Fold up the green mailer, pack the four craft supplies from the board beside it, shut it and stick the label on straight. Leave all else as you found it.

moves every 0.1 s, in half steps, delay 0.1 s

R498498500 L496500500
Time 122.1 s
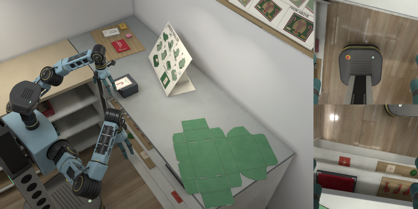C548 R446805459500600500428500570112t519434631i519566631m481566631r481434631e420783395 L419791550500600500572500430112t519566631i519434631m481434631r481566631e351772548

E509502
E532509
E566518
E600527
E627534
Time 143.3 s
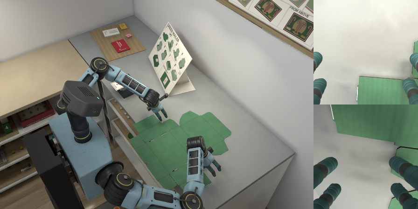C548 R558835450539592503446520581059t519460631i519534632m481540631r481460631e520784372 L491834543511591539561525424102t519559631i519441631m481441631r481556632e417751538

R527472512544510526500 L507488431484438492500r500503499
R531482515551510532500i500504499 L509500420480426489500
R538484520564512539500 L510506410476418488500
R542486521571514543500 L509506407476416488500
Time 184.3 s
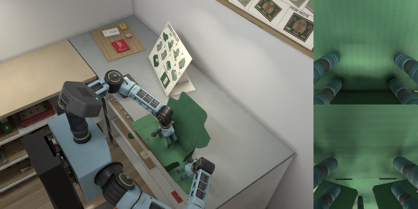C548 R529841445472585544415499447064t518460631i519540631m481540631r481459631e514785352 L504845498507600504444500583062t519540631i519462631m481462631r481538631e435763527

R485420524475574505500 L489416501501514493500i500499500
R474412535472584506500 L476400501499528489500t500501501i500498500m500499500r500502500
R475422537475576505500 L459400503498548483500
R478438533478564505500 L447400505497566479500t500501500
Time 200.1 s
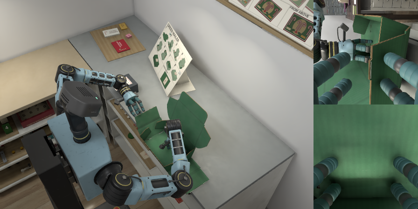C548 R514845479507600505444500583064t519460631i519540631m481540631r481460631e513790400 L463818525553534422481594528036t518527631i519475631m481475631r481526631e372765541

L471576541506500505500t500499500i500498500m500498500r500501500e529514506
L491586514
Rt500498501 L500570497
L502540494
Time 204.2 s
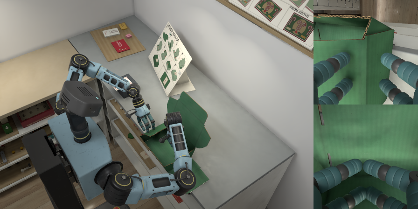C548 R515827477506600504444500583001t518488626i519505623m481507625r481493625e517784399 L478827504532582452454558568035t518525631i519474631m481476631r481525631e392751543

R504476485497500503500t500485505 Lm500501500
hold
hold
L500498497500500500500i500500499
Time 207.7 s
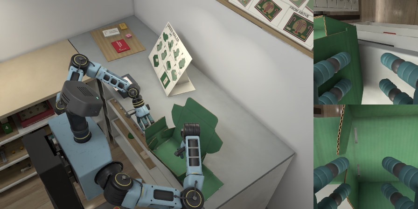C548 R533822449499600500435499576038t518473631i519527631m481527631r481473631e522780374 L478828504532582452454557568035t518525631i519474631m481474631r481525631e392751543

R532504474
hold
hold
hold
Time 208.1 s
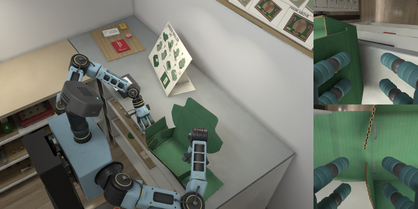C548 R537823446500600500434500575038t518473631i519527631m481527631r481473631e522779371 L478828504532582452454557568035t518525631i519474631m481474631r481525631e392751543

hold
R498528499505500494500t500505500i500496500m500495500r500505500
R497558500508498491500
R496578499510498488500t500505500i500496500
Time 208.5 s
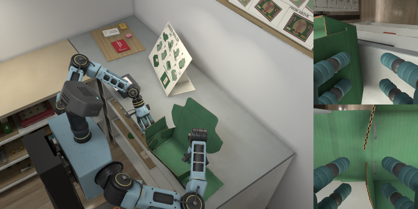C548 R537826446502600502434500575032t518476631i519525631m481524631r481476631e521781370 L478828504532582452454557568035t518525631i519474631m481474631r481525631e392751543

R494576501509498489500t500505500i500496500m500495500r500505500
R493558502t500505500i500496500m500495500r500504500
R492540506t500505500i500496500r500504500
R491520508t500505500i500496500m500495500r500504500
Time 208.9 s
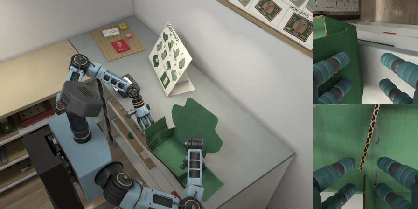C548 R536837447507600506434500575022t518482631i519520631m481519631r481480631e519785368 L478828504532582452454557568035t518525631i519474631m481474631r481525631e392751543

R491508508t500505500i500496500m500496500r500504500
R491502505t500505500i500496500m500496500r500504500
R491500505t500505500i500496500m500496500r500504500
R492500506t500505500i500496500m500496500r500504500
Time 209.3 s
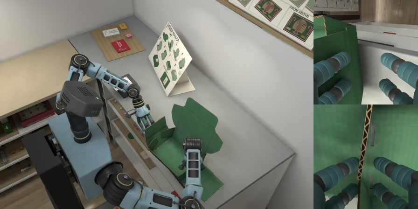C548 R535839448507600506434500575013t518488631i519516631m481515631r481485631e519785369 L478828504531582452454557568035t518525631i519474631m481474631r481525631e392751543

R492498506t500505500i500496500m500496500r500504500
R493498505t500505500i500501500m500496500r500504500
Rt500505500m500496500r500505500
Rt500504500m500496500r500505500
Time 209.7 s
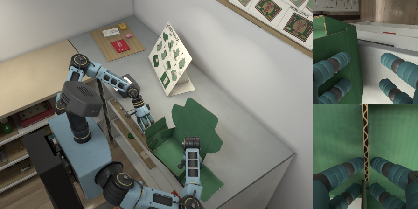C548 R534839449507600506434500575006t518493631i519515631m481511631r481489631e519786370 L478828504531582452454557568035t518525631i519474631m481474631r481525631e392751543

Rm500496500r500505500
Rm500495500r500505500
Rm500499500r500501500
Rt500510495i500485495m500486493r500515493
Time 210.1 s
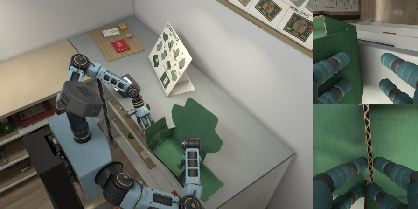C548 R534839449507600506434500575005t518495631i519516631m481508632r481491632e519786370 L478828504532582452454557568035t518525631i519474631m481474631r481525631e392751543

Rt500519488i500472485m500473482r500528482
Rt500524484i500465478m500465474r500536473
Rt500521485r500534474
hold
Rt500520486
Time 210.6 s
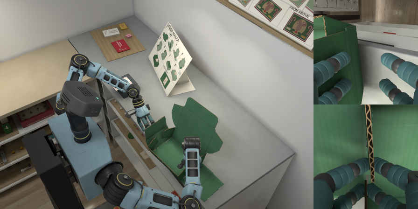C548 R534839449507600506434500575000t518499629i519512630m481506630r481494630e519786370 L478828504532582452454557568035t518525631i519474631m481474631r481525631e392751543

Rt500515491i500474485m500473482r500527482
R498500499t500512494i500480490m500479487r500521487
R498502499t500509495i500484492m500483490r500517490
Rt500507496i500487494m500486492r500514492
R497504500t500506497i500490496m500488494r500513494
R497508500497502503500t500505498i500492497m500490495r500511495
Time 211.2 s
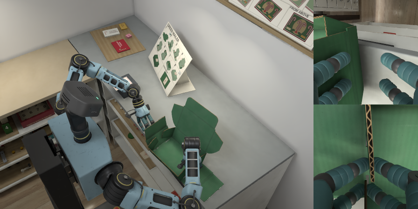C548 R534839449507600506434500575000t518498630i519512630m481507630r481493630e519786370 L478828504532582452454557568035t518525631i519474631m481474631r481525631e392751543

R496514502496502505500t500505498i500493497m500491496r500510496
R497518503494500508500t500504498m500492496r500509496
R497522503494500508500i500494498m500492497
R497522503492500509500t501503499r500508497
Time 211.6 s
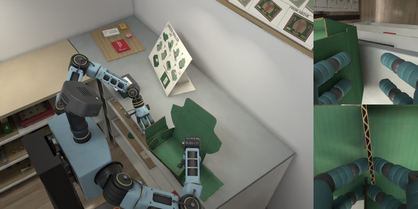C548 R533840450504600504434500575000t518498630i519513630m481507630r481493630e519787373 L478828504532582453454557568035t518525631i519474631m481474631r481525631e392751543

R497522500494500508500m500493497
R497522500i500494498r500507497
R494520501
R496520502
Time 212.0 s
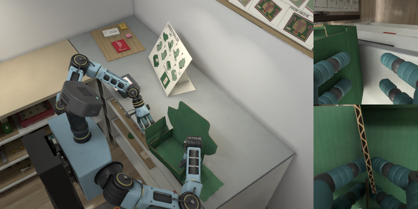C548 R533843450500600501434500575000t518498630i519513630m481508630r481493631e519788375 L478828504532582452454557568035t518525631i519474631m481474631r481525631e392751543

R497518500
hold
hold
Rm500493497r500506497
